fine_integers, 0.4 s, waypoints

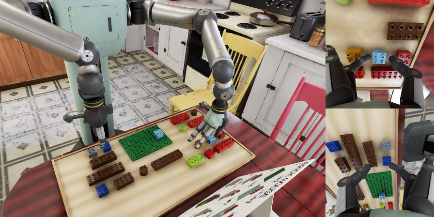R 493 -146 862, 0 -1 -100, -100 6 0, 43, tips 0 -32 145, 23 102 130, 0 30 147, -23 102 130. L 645 286 793, 0 2 -100, 3 100 2, 43, tips 0 31 144, 23 -101 131, 0 -29 146, -23 -101 131. Base. Camera 1050 -279 1411, -65 47 -60, 55 83 7
49298,-14604,86238,21491,-22834,66,4348,0,-3162,14469,2303,10192,12986,0,2956,14683,-2303,10194,12984,64513,28564,79327,-504,-31397,-316,4283,0,3145,14445,2303,-10069,13093,0,-2908,14646,-2303,-10071,13091,0,0,0

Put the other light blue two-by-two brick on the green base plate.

49306,-14646,86228,21423,-22927,80,4352,0,-3175,14474,2303,10247,12918,0,2911,14648,-2303,10248,12917,64531,28565,79328,-504,-31397,-317,2479,0,2151,14445,2303,-10365,12798,0,-2146,14645,-2303,-10367,12796,2,13,3
